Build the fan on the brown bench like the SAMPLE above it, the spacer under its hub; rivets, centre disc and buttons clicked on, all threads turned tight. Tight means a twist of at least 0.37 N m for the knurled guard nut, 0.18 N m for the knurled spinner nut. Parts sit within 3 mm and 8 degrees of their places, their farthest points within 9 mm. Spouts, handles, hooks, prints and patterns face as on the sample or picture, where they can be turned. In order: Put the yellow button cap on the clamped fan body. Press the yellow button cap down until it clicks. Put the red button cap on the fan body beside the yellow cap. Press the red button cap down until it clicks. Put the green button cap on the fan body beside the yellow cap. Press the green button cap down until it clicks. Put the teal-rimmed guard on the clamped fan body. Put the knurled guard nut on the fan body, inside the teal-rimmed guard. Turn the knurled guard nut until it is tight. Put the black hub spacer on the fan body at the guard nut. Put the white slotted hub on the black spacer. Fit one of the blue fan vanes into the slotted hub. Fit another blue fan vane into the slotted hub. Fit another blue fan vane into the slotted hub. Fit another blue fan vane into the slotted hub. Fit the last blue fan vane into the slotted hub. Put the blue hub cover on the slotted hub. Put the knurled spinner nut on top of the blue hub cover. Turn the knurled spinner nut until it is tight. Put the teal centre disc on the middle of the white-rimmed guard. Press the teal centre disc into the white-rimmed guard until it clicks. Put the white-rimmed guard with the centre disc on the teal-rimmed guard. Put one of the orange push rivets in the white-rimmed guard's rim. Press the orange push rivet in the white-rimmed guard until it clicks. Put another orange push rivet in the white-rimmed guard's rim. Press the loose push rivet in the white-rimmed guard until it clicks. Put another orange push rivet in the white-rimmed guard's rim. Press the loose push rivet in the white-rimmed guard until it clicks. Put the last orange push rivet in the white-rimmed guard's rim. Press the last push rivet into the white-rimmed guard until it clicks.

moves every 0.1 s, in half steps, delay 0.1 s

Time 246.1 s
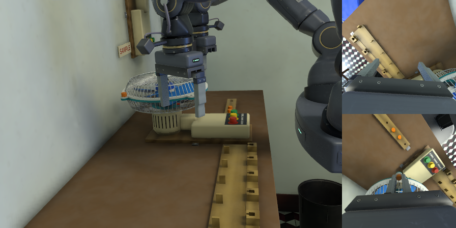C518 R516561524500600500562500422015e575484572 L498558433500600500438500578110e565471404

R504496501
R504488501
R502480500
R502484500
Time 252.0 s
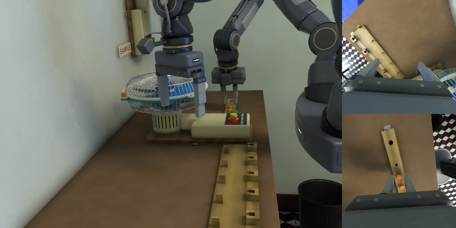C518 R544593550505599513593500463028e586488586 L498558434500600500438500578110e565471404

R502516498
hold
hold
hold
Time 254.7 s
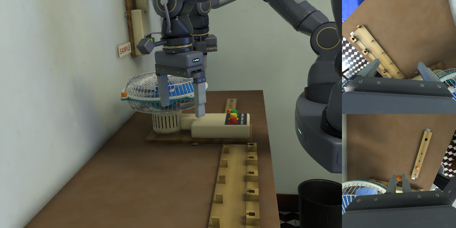C518 R516561540500599511599499512014e578487579 L498558434500600500438500578110e565471404

R428434480500464500500e449520467
R419444484500466502500e446524458
R408456491499466504500e439530451
R400482501501472504500e436540447
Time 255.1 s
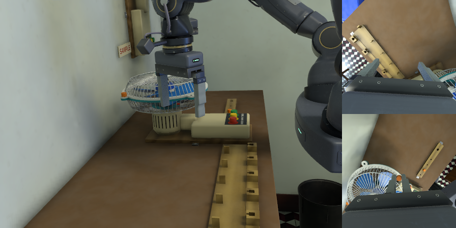C518 R499547536497599510592499539014e567492571 L498558434500600500438500578110e565471403

R399506509501476504500
R408530507499480504500
R419546498501482504500
R444544497501486504500
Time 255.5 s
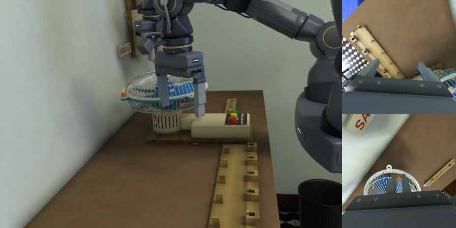C518 R477547536494599508582500557014e553501558 L498558433500600500438500578110e565470404

R468532495501492504500
R488518498
hold
R502500502
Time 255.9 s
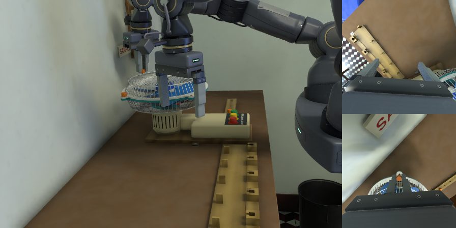C518 R468554535491599509578501562014e548508552 L498558433500600500438500578110e565470403

hold
R502500500
R504508501502500502500
R506514501504500503500
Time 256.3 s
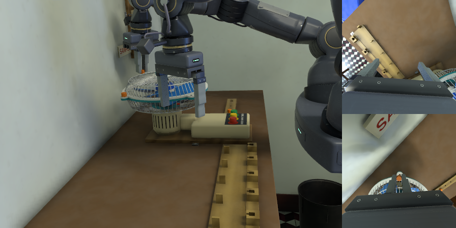C518 R468555535491599509578501562014e548508553 L498558433500600500438500578110e565470403

R506516501
R504516501
R502512500
R502508500
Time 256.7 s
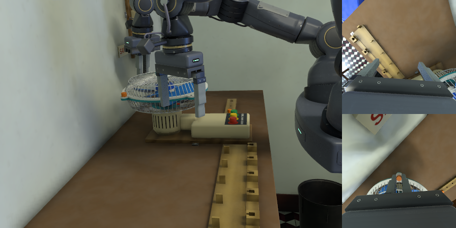C518 R469558535490599511578501562014e548508554 L498558433500600500438500578110e565470403

R502506500
R502506500
R502504500
hold
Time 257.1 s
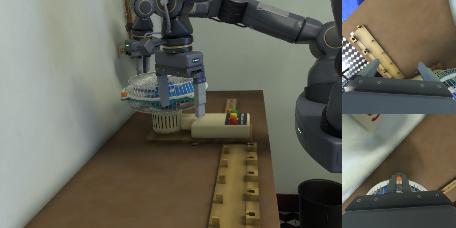C518 R469560535490599510578501562014e548509554 L498558433500600500438500578110e565470403

hold
R502498500500500502510
R502498500500500502509
hold
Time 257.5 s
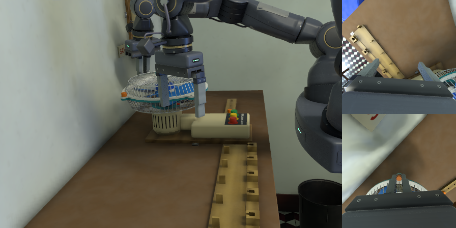C518 R469560535490599510578502562014e548509555 L498558433500600500438500578110e565470403

hold
hold
R501488506
R498480510
